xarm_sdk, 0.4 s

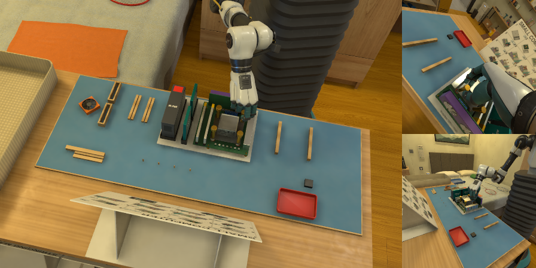R 444 -310 99, 0 -1 -100, 100 4 0, 19, tips 14 30 124, 24 63 125, 6 64 125, -10 42 57, -22 41 52. Base. Camera 1174 -599 1113, -54 12 -83, 14 99 5
arm.set_servo_cartesian([444.5, -309.7, 98.9, 179.9, 0.5, 92.3])
arm.set_gripper_position(164)
arm.move_thumb(14.2, 30.1, 123.9)
arm.move_index(23.9, 63.3, 125.3)
arm.move_middle(6.0, 64.0, 125.5)
arm.move_ring(-10.0, 41.6, 57.5)
arm.move_little(-22.4, 40.8, 52.1)
base.move(0.0, 0.0, 0.0)

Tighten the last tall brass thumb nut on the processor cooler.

arm.set_servo_cartesian([443.4, -310.6, 98.6, 179.9, -0.4, 141.5])
arm.set_gripper_position(180)
arm.move_thumb(15.0, 29.2, 123.9)
arm.move_index(23.9, 64.1, 125.3)
arm.move_middle(6.0, 64.8, 125.5)
arm.move_ring(-10.1, 40.3, 64.0)
arm.move_little(-21.7, 39.2, 58.2)
base.move(0.0, 0.2, 0.0)
